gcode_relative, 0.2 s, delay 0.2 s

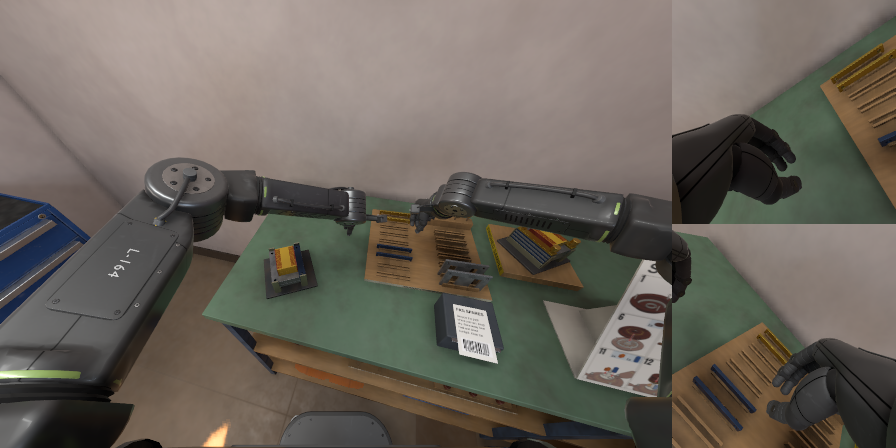R 566 -226 1008, -6 5 -100, 100 -2 -6, 14, tips 12 26 104, 19 53 105, 6 53 105, -9 33 55, -19 34 49. L 596 -39 963, 0 0 -100, -100 -7 0, 13, tips 13 -27 104, 19 -53 105, 5 -52 105, -9 -34 55, -18 -33 50. Base. Head 0 46. Camera 136 -2 1464, 69 0 -72, 0 -100 0

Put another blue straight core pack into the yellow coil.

T1 G91 G1 X0.0 Y0.0 Z0.0 A0.0 B0.0 C0.0 S14.2
T2 G91 G1 X0.0 Y0.0 Z0.0 A0.0 B0.0 C0.0 S13.3
M100 (base) -1.1 1.1 -4.5
